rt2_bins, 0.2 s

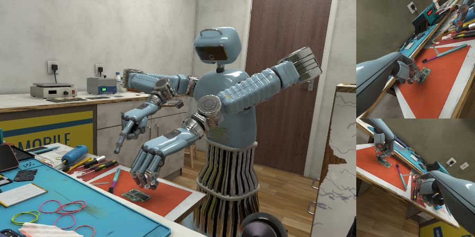R 617 66 71, 1 0 -100, 98 19 1, 0, tips 34 119 85, 32 166 127, 6 62 69, -10 58 63, -22 58 57. L 687 289 43, 2 0 -100, -99 16 -2, 0, tips 16 -83 125, 25 -93 127, 6 -94 127, -11 -90 122, -28 -93 106. Camera 1018 795 326, -62 -76 -19, -78 62 6

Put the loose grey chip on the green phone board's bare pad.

0 134 152 122 128 126 143 255 128 128 128 128 128 128 128 128 128 128 128 128 128 128 128 130 127 127 127 129 107 255 128 128 128 128 128 128 128 128 128 128 128 128 128 128 128
